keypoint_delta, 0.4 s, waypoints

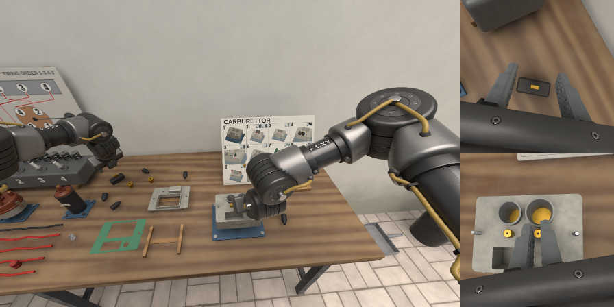R 47 509 360, -17 81 56, 96 0 28, 10. L -540 530 558, -48 81 34, 58 0 82, 50. Base. Camera 1475, 0 63 77, 100 0 0

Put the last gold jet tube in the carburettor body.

R500503500485501496514501505 L500500500500500499500499500 B500500500
